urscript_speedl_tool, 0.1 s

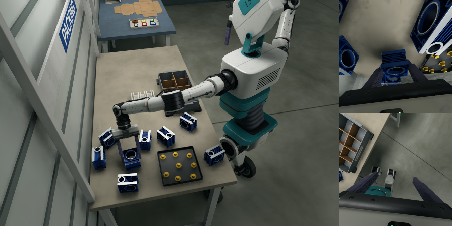R 409 710 1397, 0 100 0, 81 0 58, 128. L -208 989 682, 16 83 -54, 96 0 29, 75. Base. Camera 1038, -1 70 72, 100 1 0

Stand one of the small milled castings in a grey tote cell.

speedl(in_tool([0.000, 0.000, 0.000, 0.00, 0.00, 0.00]), a=5) # right
rq_move(0) # right
speedl(in_tool([-0.018, 0.000, -0.022, 0.00, 0.93, 0.01]), a=5) # left
rq_move(126) # left
set_base([0.000, 0.000, 0.00])
